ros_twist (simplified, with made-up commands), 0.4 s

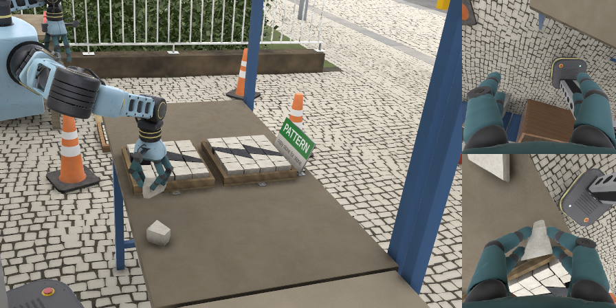R 293 -386 936, 0 0 -100, -59 80 0, 19, tips 19 -17 130, 19 18 130, -19 29 131, -19 -31 131. L 352 404 1090, 0 0 -100, 0 -100 0, 112, tips 19 66 131, 19 -66 131, -19 -66 131, -19 66 131. Base. Camera -347 -1484 1646, 58 69 -44, 78 -62 7

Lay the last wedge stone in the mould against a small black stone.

right_twist: {linear: {x: 0.067, y: 0.154, z: 0.003}, angular: {x: -0.01, y: -0.01, z: 1.46}}
right_gripper: {position: 0.004}
right_thumb: {thumb_x: 0.000, thumb_y: 0.000, thumb_z: 0.000}
right_index: {index_x: 0.000, index_y: 0.000, index_z: 0.000}
right_middle: {middle_x: 0.000, middle_y: 0.000, middle_z: 0.000}
right_ring: {ring_x: 0.000, ring_y: 0.000, ring_z: 0.000}
left_twist: {linear: {x: 0.001, y: 0.000, z: 0.000}, angular: {x: 0.00, y: 0.00, z: 0.00}}
left_gripper: {position: 0.112}
left_thumb: {thumb_x: 0.000, thumb_y: 0.000, thumb_z: 0.000}
left_index: {index_x: 0.000, index_y: 0.000, index_z: 0.000}
left_middle: {middle_x: 0.000, middle_y: 0.000, middle_z: 0.000}
left_ring: {ring_x: 0.000, ring_y: 0.000, ring_z: 0.000}
cmd_vel: {linear: {x: 0.000, y: 0.000}, angular: {z: 0.000}}
